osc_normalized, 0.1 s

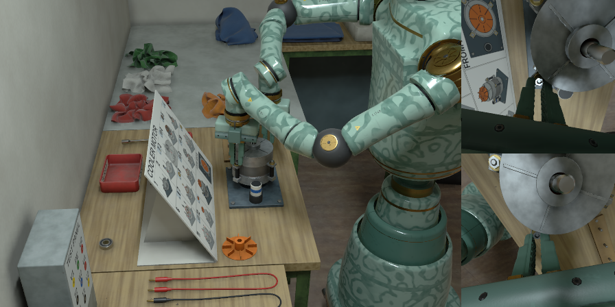R 439 -34 118, -1 1 -100, 96 -27 -1, 9. L 539 73 119, 2 0 -100, -96 27 -2, 10. Base. Camera 635 1354 946, -5 -84 -53, -100 7 -1

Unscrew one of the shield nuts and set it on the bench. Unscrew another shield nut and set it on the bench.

[0.004, -0.001, 0.000, 0.004, 0.002, -0.019, 0.65, 0.000, 0.000, 0.000, -0.001, 0.000, -0.014, 0.54, 0.000, 0.000, 0.000]
